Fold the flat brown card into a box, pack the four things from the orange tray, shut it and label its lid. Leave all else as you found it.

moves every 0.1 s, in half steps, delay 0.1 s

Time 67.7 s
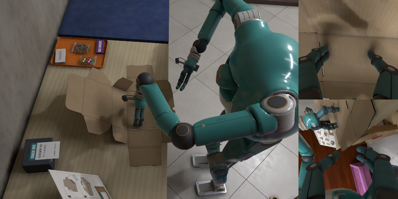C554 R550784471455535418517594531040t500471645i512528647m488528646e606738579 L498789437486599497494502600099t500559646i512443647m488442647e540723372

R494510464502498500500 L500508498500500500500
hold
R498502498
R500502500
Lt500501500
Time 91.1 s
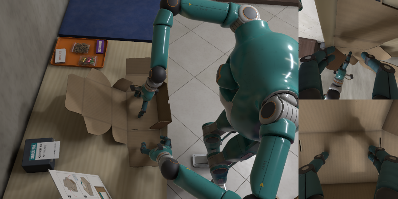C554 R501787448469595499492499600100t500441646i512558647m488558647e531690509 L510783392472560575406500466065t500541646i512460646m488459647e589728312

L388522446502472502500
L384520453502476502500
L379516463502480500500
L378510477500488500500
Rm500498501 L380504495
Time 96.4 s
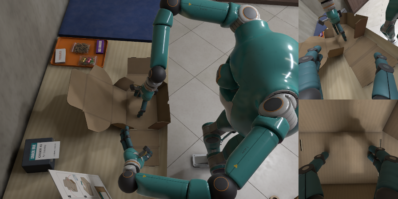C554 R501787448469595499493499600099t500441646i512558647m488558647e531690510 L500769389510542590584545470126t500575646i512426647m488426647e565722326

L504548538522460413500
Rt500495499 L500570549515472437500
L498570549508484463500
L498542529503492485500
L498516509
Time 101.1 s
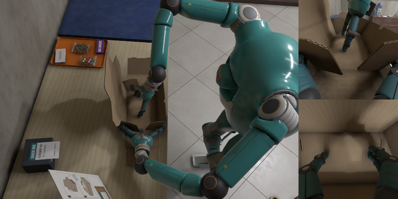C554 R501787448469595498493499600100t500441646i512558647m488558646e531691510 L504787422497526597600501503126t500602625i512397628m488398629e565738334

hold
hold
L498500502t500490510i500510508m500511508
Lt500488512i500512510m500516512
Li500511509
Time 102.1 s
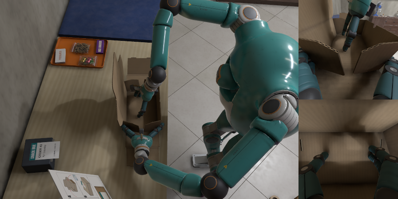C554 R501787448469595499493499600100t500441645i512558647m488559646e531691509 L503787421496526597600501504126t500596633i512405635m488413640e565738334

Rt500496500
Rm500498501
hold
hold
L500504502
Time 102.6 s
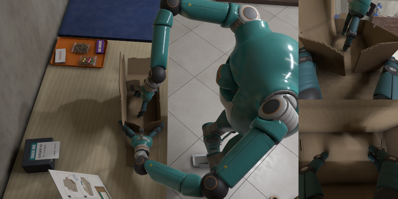C554 R501787448469595499493499600100t500441645i512558647m488558647e531691509 L503787421496526597600501504126t500596633i512405635m488415642e565738334

Rt500496501 L502504498
L500504498
L500504498
Rm500499500
hold
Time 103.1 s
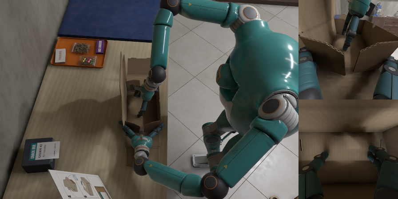C554 R501787448469595499493499600100t500441646i512558647m488558647e531690510 L503787421497526597600501503126t500594634i512405636m488416642e565738333

hold
R504504501t500502500i500496500m500496500
R506482501t500504499m500495500e503478495
R511436504i500495500m500495500e510448506 Lm500496498
R516392509500500502500t500504500i500495500m500496500e520424528 Li500504503m500493496
R521382522490498502500m500497500e530426565 Li500505504m500490494
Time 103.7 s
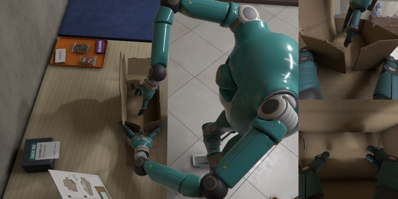C554 R503777449469595499492498600092t500444645i512553647m488553647e533681513 L503787420497526597600500503126t500594635i512407637m488415642e565738333

R518384537480494502500t500503500i500498500e544432599 Lt500497502i500507505m500495497
R517398560466490503500t500501500 Lm500501500
R514404575454488506500t500510500i500491500m500491500 Lt500499501i500505503m500504502
R512422592449488501500t500502500i500499500m500499500 Lm500504502
R506446583460490496500i500502500
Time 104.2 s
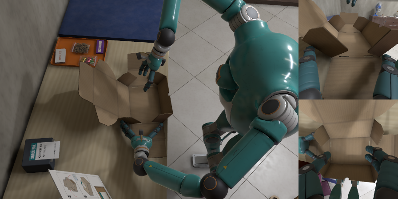C554 R507748463465589470484526595079t500451646i512547647m488547647e553672551 L503787421497526597600500503126t500591637i512415642m488412640e565738333

R499476543481496496500m500504500 Li500501501
hold
R497504497500500500500 L500502498
hold
hold
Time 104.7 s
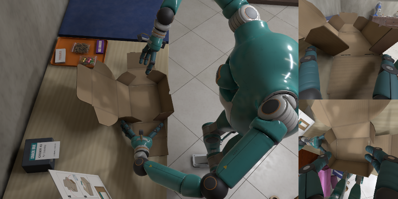C554 R507742470467584457481539590084t500449646i512550647m488550647e560674559 L503787420497526597600500503126t500591637i512416643m488413640e565738333

R501496512496498499500 L502500502
R500492531491498496500 L502500502
R498494566481496488500
R495498599473492479500e567542563
R495506618466490475500
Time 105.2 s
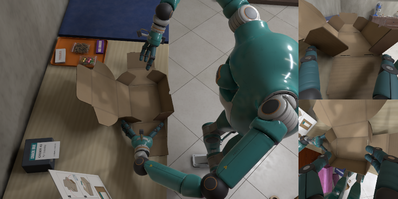C554 R507741481473581448482548586084t500449646i512550647m488550647e570679569 L504787421497526597600500503126t500591637i512416643m488413640e565738333

R496516622462488474500
R497536617456488475500
R499560609450490478500
R497584580446492479500
R490598547446494479500e440590480
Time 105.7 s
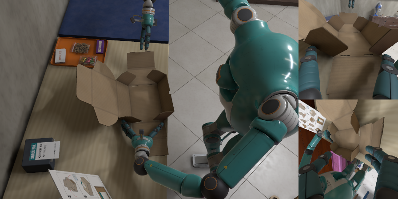C554 R506750512496558419489581558084t500449646i512550647m488550647e575693575 L504787421497526597600500503126t500591637i512416643m488413640e565738333

R487590488459498482500
R489564431475500489500
R496534423489500494500
R502514451
R502502479
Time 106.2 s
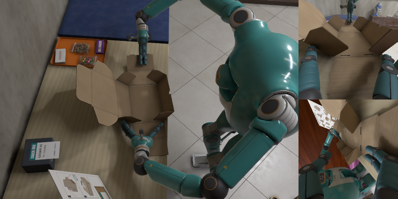C554 R504766503503534406499594534084t500449646i512551647m488550647e564708569 L504787421497526597600500503126t500591637i512416643m488413640e565738333

hold
hold
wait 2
L502500500
hold
L502500500
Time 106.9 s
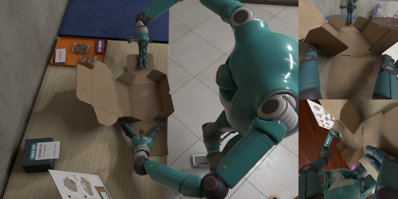C554 R504766502503534406499594534084t500449646i512551647m488550647e564708569 L504787421497526597600500503126t500591637i512416643m488413640e565738333

hold
L500500500
hold
R500488500t500494500i500506500m500506500 L502498498t500493503i500502498m500505501
R500458500t500492500i500508500m500508500 L508492490t500501497i500490491m500496495
R500424500502500502500i500506500 L514488481t500512488i500483486m500485489
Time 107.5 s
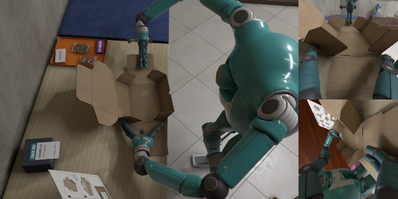C554 R504764502503534406499594534090t500446646i512553647m488553647e565705570 L504787420497526597600500503126t500587639i512418643m488416641e566737332

R504402499511502504500e530430516 L518488478t500515487i500481487m500482488
R510400490524502505500 L518488478500498500500
R516412468539502510500 L516486480
R518436443552502515500 L513490483i500499499
R516462423559504518500 L506494490
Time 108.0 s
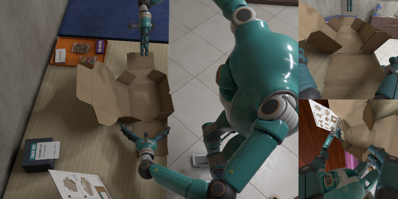C554 R507741497499554416494584554099t500441646i512557647m488558647e573686573 L509783415496526596600500504126t500602626i512397629m488399629e571734326

R511484408561506519500
R505504401561506519500
R501518402561506519500e414438414
R499536412562506521500e405436383
R495552428560506522500e410446368
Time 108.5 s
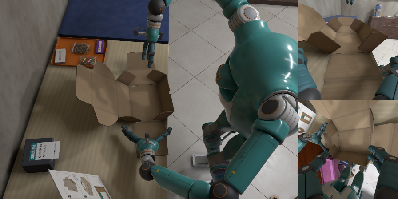C554 R510742472484589458486540591100t500441646i512557647m488558647e556671553 L509783414496526597600500504126t500602626i512398629m488399629e571734325

R491572447556506521500
R488588464547504517500
R489600476531504512500
R490606482518502506500e453548424 L500500500
R489608486e463558444
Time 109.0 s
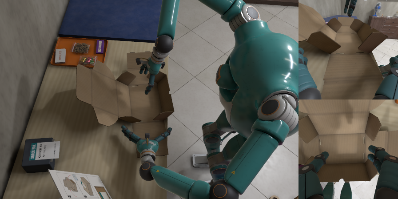C554 R507765461470595498487498599100t500441646i512557647m488558647e538673523 L509783414496526597600500504126t500602626i512398629m488399629e571734325

R491600488e471560461
R496576493
R500554498
R500532500
R502524502
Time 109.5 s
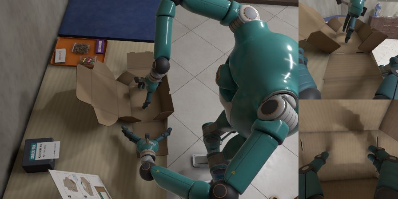C554 R506786459470595500488497599100t500441646i512557647m488558647e533685517 L509782414496526597600500504126t500602626i512398629m488399629e571734325

R500514502
hold
hold
hold
hold
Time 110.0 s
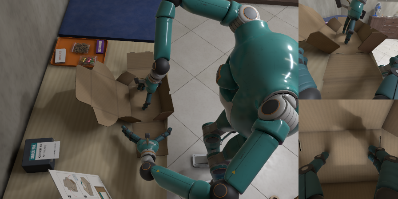C554 R506787459469595497487499599099t500441645i512557647m488558647e533686518 L509783414496526597600500504126t500602626i512398629m488399629e571734325

Rt500499500
R500512502506500501500 L496498499
hold
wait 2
R502514502504500499500 L480510510500506500500
R501516504502500498500 L460520523500514500500
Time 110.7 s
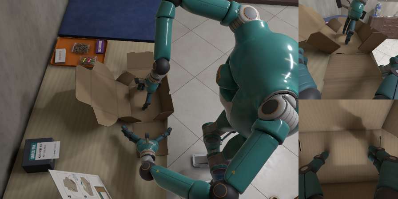C554 R506787459469595497487499599100t500441645i512557647m488559646e533686518 L507783414497526597600500503126t500602626i512398629m488399629e569735327

R501516504502500498500m500499500 L453524531500516498500
Rt500498501 L456524534500514500500
L470514543500508500500
L490504549498504500500
Rm500499501 L515498534498500502500
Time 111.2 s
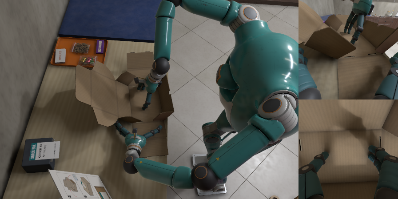C554 R505787459469595496487500599100t500441646i512557647m488559646e533686519 L500787425508526596600500492126t500602626i512398629m488399629e557739343

L538494516501500504500
L551494507501498504500
L549496510501496506500
Rt500498500m500498502 L541500510499494506500i500501501
L533500509500494508500i500502501
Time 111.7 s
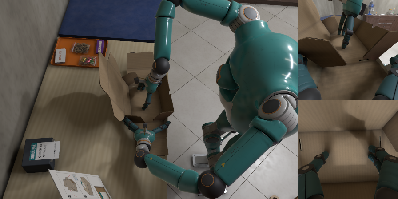C554 R506787459469595496487500599100t500441646i512557647m488559646e533686519 L511787429503526596600505495126t500602626i512396627m488399629e564738334

L519500510500490508500i500502502
Rm500498501 L507500513501486506500
L501500514500484502500i500501501
Rt500498499 L499500515500484500500
Rm500498500 L499498513500486500500i500504503
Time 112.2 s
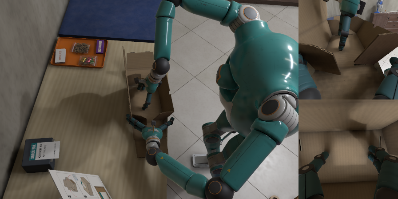C554 R506787459469595497487499599100t500441646i512557647m488558647e533686518 L513787432490526596599508508126t500602626i512396627m488399629e569740330

Rt500498499 L498498509500490500500
L493500504501496496500e494492501
Rt500498500 L487500499502500489500e485486507
L485500497502500489500e483486508
Rm500498501 L487502497502500489500e487488507
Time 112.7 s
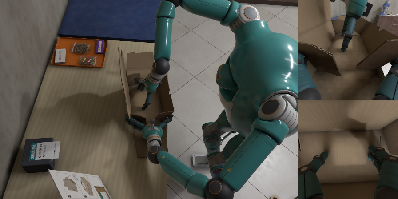C554 R505787459469595497487499599100t500441645i512557647m488558646e533686518 L511786432487526596599503513126t500602626i512399629m488399629e568738330

Rt500498501
hold
hold
hold
Li500499500
hold
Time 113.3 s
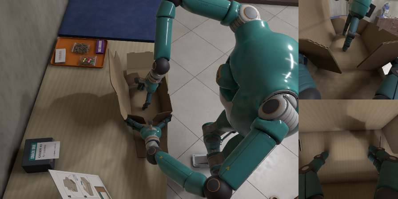C554 R505787459469595497487499599100t500441646i512557647m488558647e533686518 L510787432487526596599500513126t500602625i512399629m488399629e567737331

L498502500
Rt500499500 Li500502501
hold
Li500503501
Li500502501
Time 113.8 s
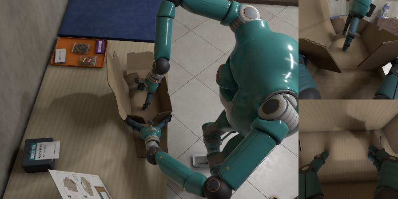C554 R505787459469595497487499599100t500441646i512557647m488558647e533686518 L510787432487526596599500513126t500602625i512398629m488399629e567737331

Lt500489511i500509508m500511509
Lt500488511i500509507m500513510
Lt500490509i500510508m500513510
Lt501495504i501510508m500508506
Rt500498500m500497501 Lt501498502i501508506m500509506
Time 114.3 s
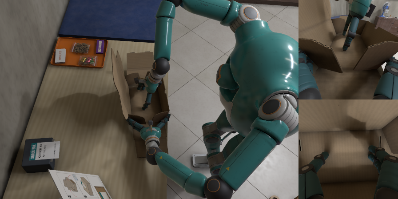C554 R506787459469595497487499599100t500441646i512557647m488558647e533686518 L510786431487526596599500513126t500595633i512404634m488409638e567737330

Lt501498502i501506505m500512507
Lt501497502i501505503
hold
hold
hold
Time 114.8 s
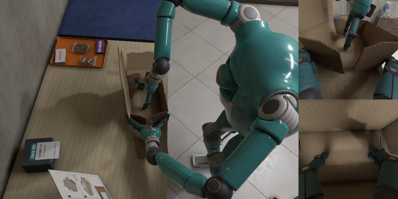C554 R506787459469595497487499599100t500441646i512557647m488558647e533686518 L510786431487526596599500514126t500594634i512408637m488413641e568737330

L500502502
L502502498500500500500i500504503
L502502498500498500500i500506504
L501502496500498498500i500506504
hold
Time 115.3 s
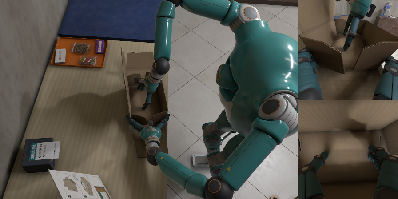C554 R505787459469595497487499599100t500441645i512557647m488558647e533686518 L510786430486526596599501515126t500594634i512411639m488415642e568737329

Lt500497502i500504503
Li500505503
hold
hold
hold
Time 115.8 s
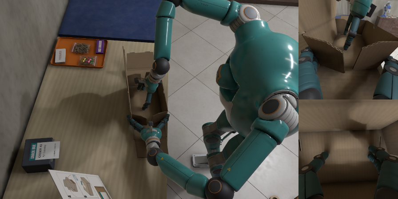C554 R505787459469595497487499599100t500441645i512557647m488558647e533686518 L510786430485526595599500515126t500593635i512413641m488416643e568737329

hold
Lt500495504i500507503m500502500
Rm500497500 Lt500494505m500500499
Lm500499498
Lm500501499
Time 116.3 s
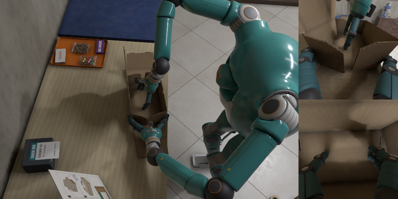C554 R505787459469595497487499599100t500441645i512557647m488558646e533686518 L510786430486526596599500514126t500591637i512414641m488416641e568736329

Rm500497501 Lt500496502i500507504m500503501
Lt500497502m500504503
Lm500507505
Rt500499500
hold
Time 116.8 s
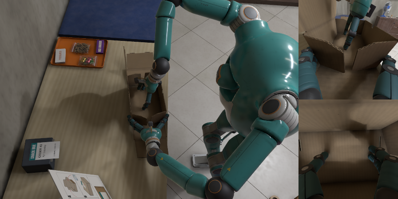C554 R505787459469595497487499599100t500441645i512557647m488558646e533686518 L510786429486526595599500515126t500591637i512415641m488418643e568736329

Lm500499500
Lm500499499
Rt500499501m500497502
Lm500501500
L500504502m500502500
Lm500503501
Rt500499500 L500502500
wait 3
Rm500497501
Rm500497500
hold
Rt500499500
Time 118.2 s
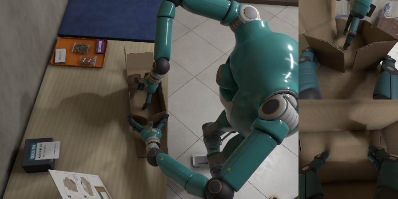C554 R506787459469595497487499599100t500441646i512557647m488558647e533686518 L510786429486526596599500514126t500590637i512415641m488417642e568736329

R502516502t500504500i500497500m500495500
R502502502t500505500i500496500m500494500
R503480503i500496500 L502502500
R508430507i500496500m500494501 L500502498
R517384513498500500500t500502500i500496500m500497500
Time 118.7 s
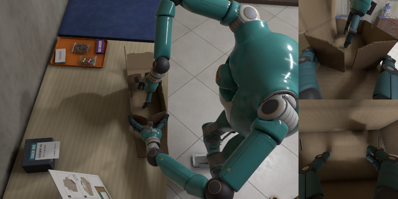C554 R506780459470595497487499599091t500445646i512553647m488553646e535681520 L510787429486526596599500515126t500591637i512416642m488418642e568736329

R519370531486496501500t500502500m500498500e555418584
R515378552472490502500t500503500e578436624
R509396570460486503500t500505500i500495500m500495500e601464654
R507412580453482500500t500499500i500499500m500499500e620502658
R499428588454484496500t500500499i500501500m500501500e620528638
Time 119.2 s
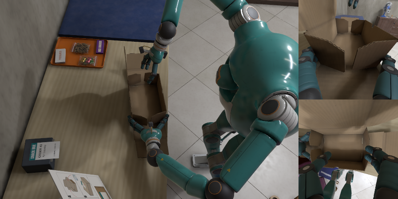C554 R510748473468589468477525594083t500449646i512548647m488548646e558668554 L510786429486526595599500515126t500591637i512416642m488418642e569736329

R492460598460488486500t500499500e601554609
R484474606463488481500t500501500e580560579
R481488621466488475500e556552551
R481504631465488469500e526540527
R482526627458488468500e498538511
